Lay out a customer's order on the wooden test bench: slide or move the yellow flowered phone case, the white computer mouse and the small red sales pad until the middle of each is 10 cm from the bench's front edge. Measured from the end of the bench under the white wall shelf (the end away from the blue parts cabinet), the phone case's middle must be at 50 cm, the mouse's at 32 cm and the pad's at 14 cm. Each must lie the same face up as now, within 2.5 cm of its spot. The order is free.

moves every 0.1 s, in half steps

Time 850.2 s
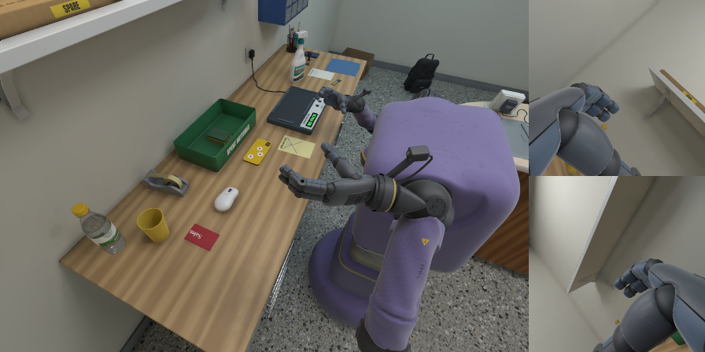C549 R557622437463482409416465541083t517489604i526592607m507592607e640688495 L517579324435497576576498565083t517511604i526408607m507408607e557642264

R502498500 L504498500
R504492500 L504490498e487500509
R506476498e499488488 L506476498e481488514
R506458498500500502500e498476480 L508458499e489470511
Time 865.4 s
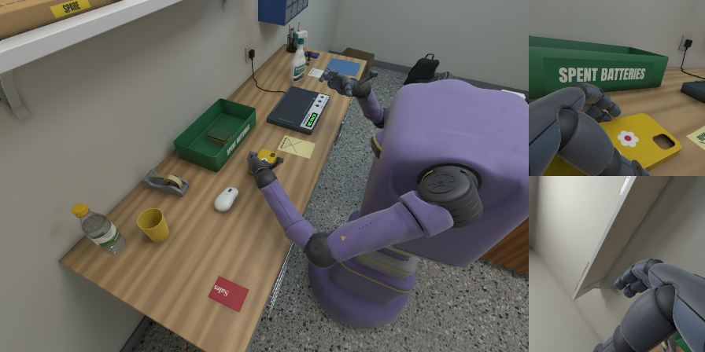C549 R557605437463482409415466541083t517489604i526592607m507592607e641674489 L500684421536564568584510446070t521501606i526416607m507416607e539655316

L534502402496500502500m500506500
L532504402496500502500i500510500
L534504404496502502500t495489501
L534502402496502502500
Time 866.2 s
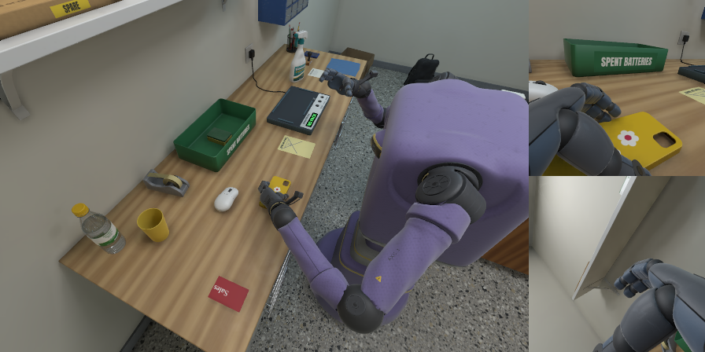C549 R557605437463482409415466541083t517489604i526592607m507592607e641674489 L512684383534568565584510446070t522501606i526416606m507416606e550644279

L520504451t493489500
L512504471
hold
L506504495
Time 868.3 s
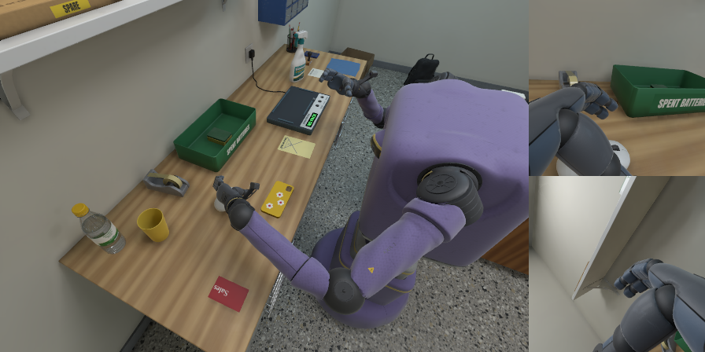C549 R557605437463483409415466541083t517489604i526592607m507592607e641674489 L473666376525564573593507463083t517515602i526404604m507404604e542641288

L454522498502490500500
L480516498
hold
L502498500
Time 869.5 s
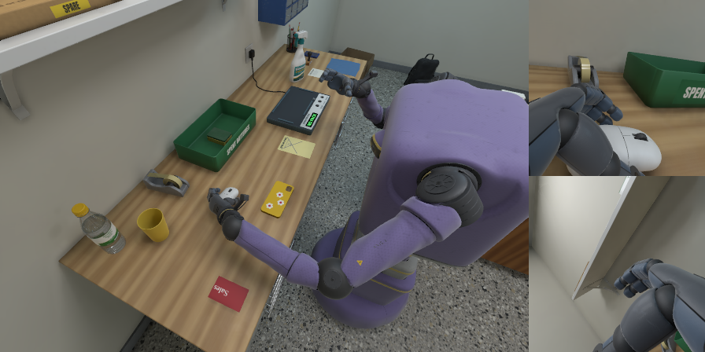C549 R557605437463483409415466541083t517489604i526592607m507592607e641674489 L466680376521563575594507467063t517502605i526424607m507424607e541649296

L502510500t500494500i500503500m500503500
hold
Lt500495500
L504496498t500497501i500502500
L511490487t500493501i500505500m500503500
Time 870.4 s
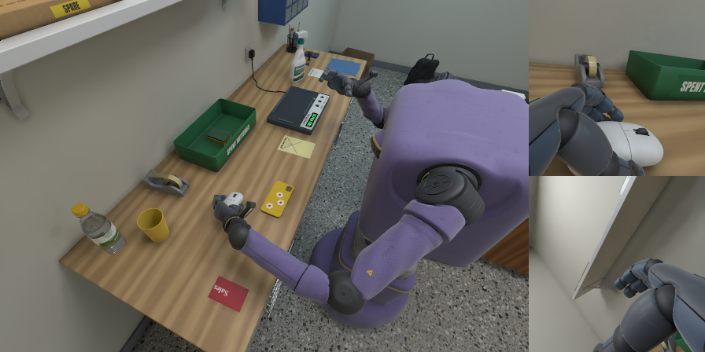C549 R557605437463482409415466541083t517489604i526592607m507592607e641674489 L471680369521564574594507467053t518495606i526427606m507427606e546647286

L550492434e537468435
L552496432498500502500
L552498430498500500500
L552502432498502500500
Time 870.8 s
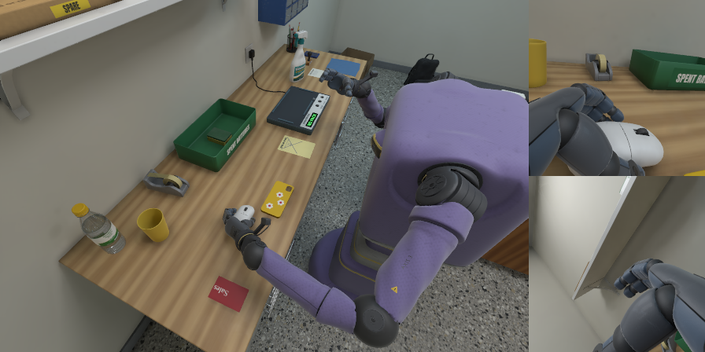C549 R557605437463483409415466541083t517489604i526592607m507592607e642674489 L482679355521565573594507467052t518496606i526428607m507428607e556639272

L550502432498502500500
L547504440498500500500
L540506447498500502500
L529508462
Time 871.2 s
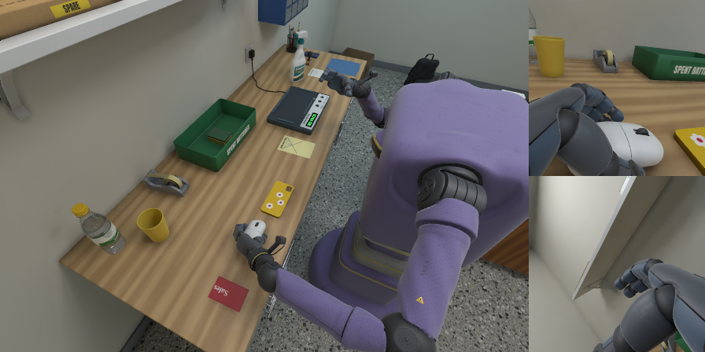C549 R557605437463483409415466541083t517489604i526592607m507592607e641674489 L492681340520566572594507467052t518496606i526428607m507428607e564631262

L518508477498500500500
L511504491
L506500496
hold
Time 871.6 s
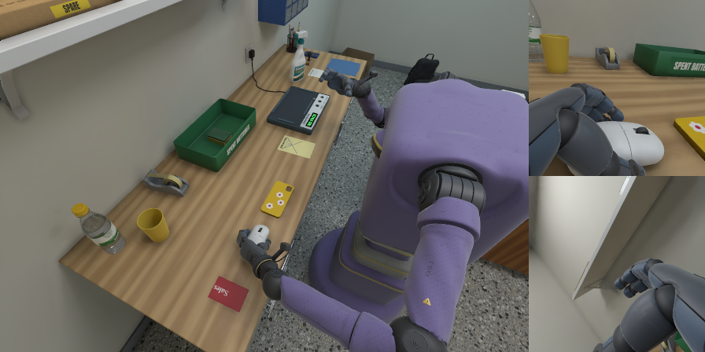C549 R557605437463483409415466541083t517489604i526592607m507592607e641674489 L494682337520567572594507467052t519496606i526428607m507428607e566629261

Lt498488500m500504500
Lt498491500i500506499m500503500
L504498498t499497500i500502500m500501500
L504496498t500501500i500499500m500499500
L504494498t500503500i500497500m500497500
L502488498t500505500i500495500m500495500
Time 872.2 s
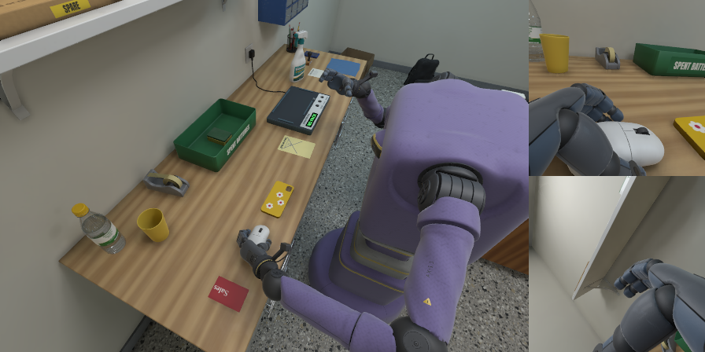C549 R557605437463483409415466541083t517489604i526592607m507592607e641674489 L494682337521567572594507467056t519498606i526426607m507426607e566629261

L498466494t499515498i500482500m500480500
L493442487t499517496i500479498m500479498
L482420472t499513496
L472410456
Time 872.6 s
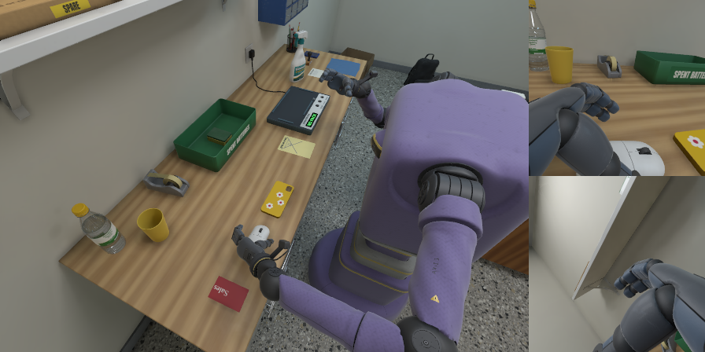C549 R557605437463483409415466541083t517489604i526592607m507592607e641674489 L492671334521567572594507467083t518513603i526406606m507406606e565620260

L463410443t499502499
L459418438
L462434445
L474456456e502546502
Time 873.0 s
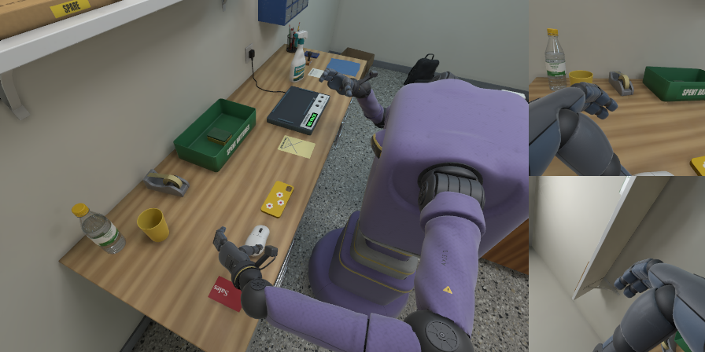C549 R557605437463483409415466541083t517489604i526592607m507592607e641674489 L483655322520567572594507466083t517515602i526404605m507404605e564613260

L488478475e498530504
L498490494
hold
hold
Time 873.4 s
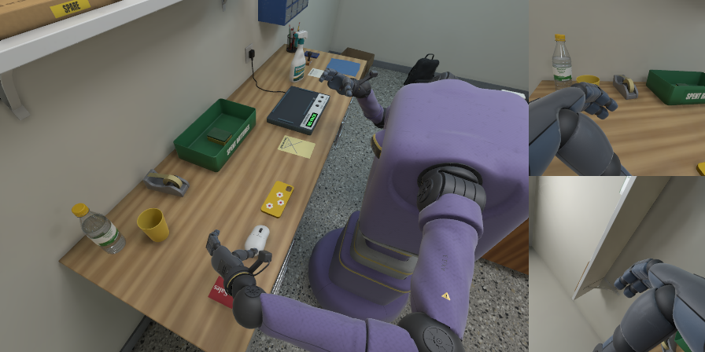C549 R557605437463483409415466541083t517489604i526592607m507592607e641674489 L480652318521567572594507467083t517515602i526404605m507404605e564616260

hold
hold
L506494500
L508494503
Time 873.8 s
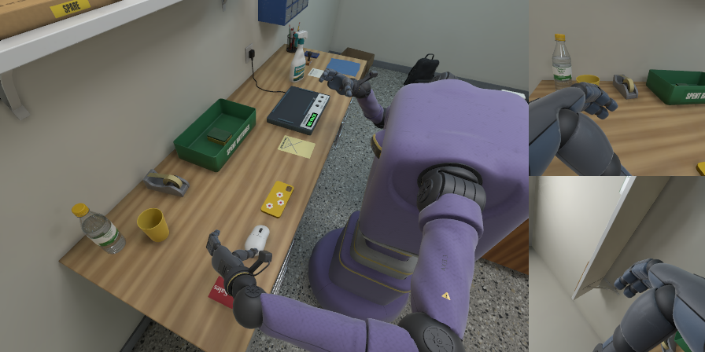C549 R557605437463483409415466541083t517489604i526592607m507592607e641674489 L480652318521567572594507467083t517515602i526404605m507404605e564616260

L508494503
hold
hold
hold
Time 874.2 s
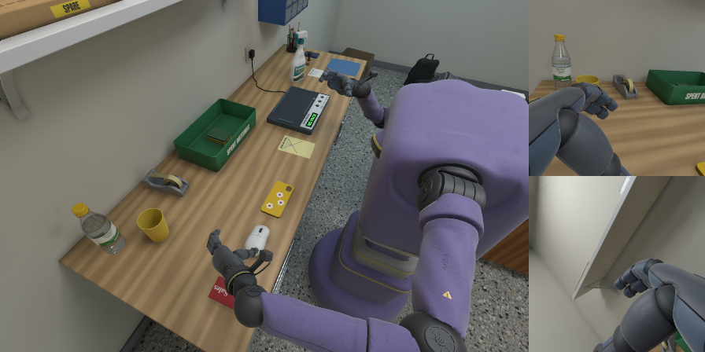C549 R557605437463483409415466541083t517489604i526592607m507592607e641674489 L481652319521567572594507467083t517515602i526404605m507404605e564615260

hold
hold
hold
hold
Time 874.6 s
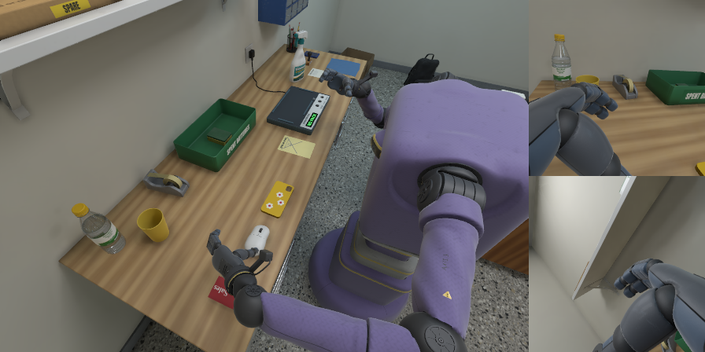C549 R557605437463483409415466541083t517489604i526592607m507592607e641674489 L481652319521567572594507467083t517515602i526404605m507404605e564615260

hold
hold
hold
hold
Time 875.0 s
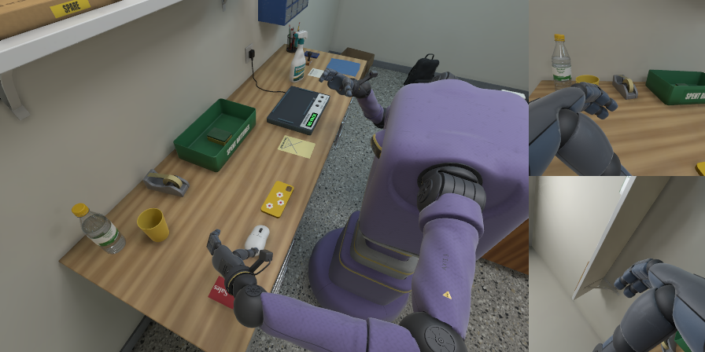C549 R557605437463483409415466541083t517489604i526592607m507592607e641674489 L481652319521567572594507467083t517515602i526404605m507404605e564615260

done
